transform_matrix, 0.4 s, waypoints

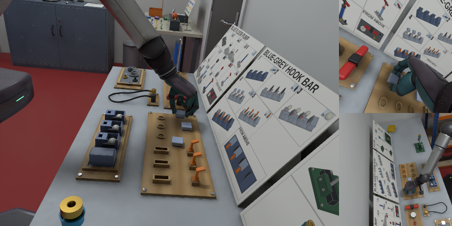R 547 333 35, 0 0 -100, 99 10 0, 27, tips 15 24 124, 23 66 125, 6 66 125, -9 40 60, -21 40 55. Camera 626 -427 424, -14 87 -47, 97 21 10
matrix: -0.100 0.995 0.001 0.547 0.995 0.100 0.002 0.333 0.002 0.001 -1.000 0.035; gripper: 0.027; thumb: 0.015 0.024 0.124; index: 0.023 0.066 0.125; middle: 0.006 0.066 0.125; ring: -0.009 0.040 0.060; little: -0.021 0.040 0.055

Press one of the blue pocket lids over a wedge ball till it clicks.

matrix: -0.147 0.989 -0.035 0.494 0.988 0.145 -0.047 0.305 -0.041 -0.041 -0.998 0.080; gripper: 0.012; thumb: 0.017 0.049 0.116; index: 0.022 0.054 0.121; middle: 0.005 0.052 0.119; ring: -0.009 0.040 0.058; little: -0.021 0.041 0.052
